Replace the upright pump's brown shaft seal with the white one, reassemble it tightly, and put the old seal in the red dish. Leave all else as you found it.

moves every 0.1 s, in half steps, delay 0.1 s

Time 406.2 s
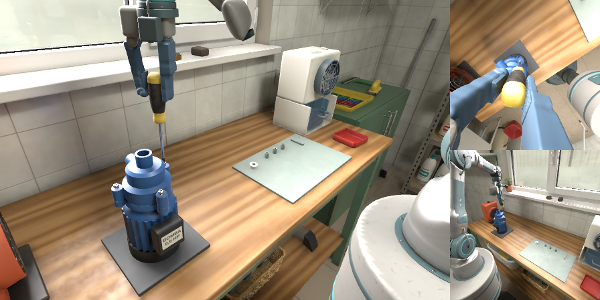C529 R470544376501600500599499488028e557454345

R504498501501482502500
hold
hold
R502498499500500500500
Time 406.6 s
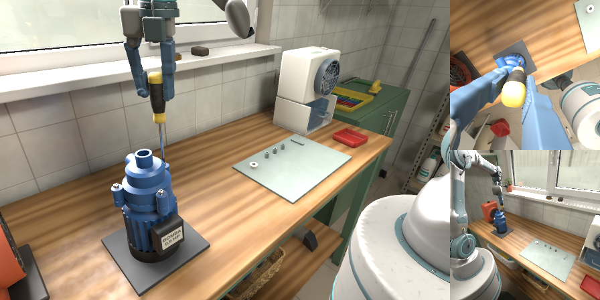C529 R470544377500600500600500499028e557454345

hold
R502498499500498500500
R502498501500490500500
R503498503500478500500
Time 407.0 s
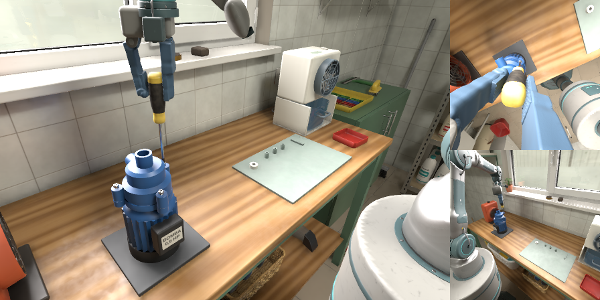C529 R470544377500600500600500500028e557454345

R503498503501474502500
R503498503502474501500
R503498503502472499500
R501498504502472499500
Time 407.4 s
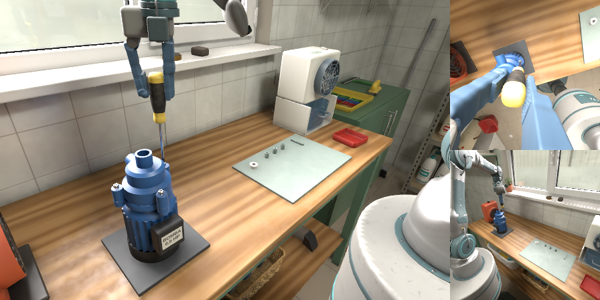C529 R470544378500600500598500519028e557454346

R501498504500474500500
R503498503502472501500
R501498504502464501500
R500498506502454501500
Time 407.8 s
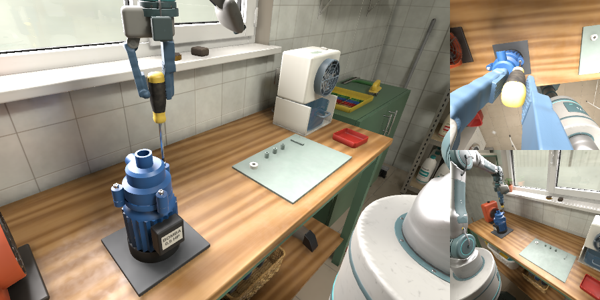C529 R470544379500600499592500539028e556454346

R498498507502450499500
R497498505502450499500
R499498502502452501500
R499498502502454501500
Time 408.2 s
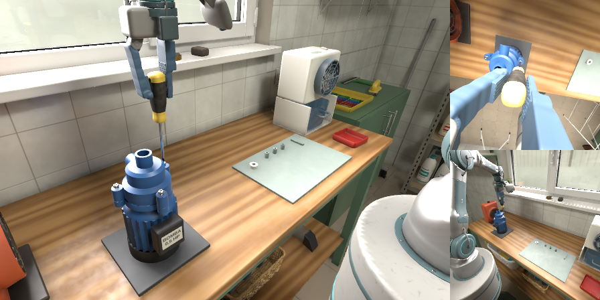C529 R469544380501600499575500566028e555455347

R501498502502470501500
hold
hold
hold
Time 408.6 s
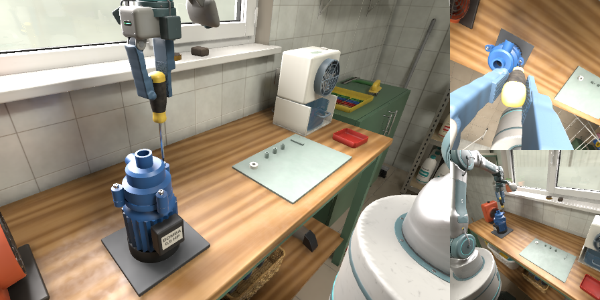C529 R469544380500600500559500581028e555455347

R504492499500510500500
R505486496500526500500
R511486488501562502500
R518490482502598501500
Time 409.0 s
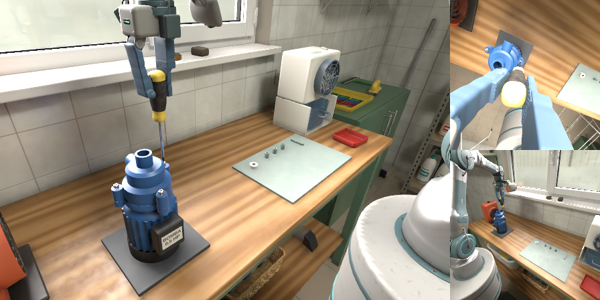C529 R469542380500600500569500572028e556454347

R514494477501618502500
R508498477498622501500
R498498480498624501500
R497498482498622501500
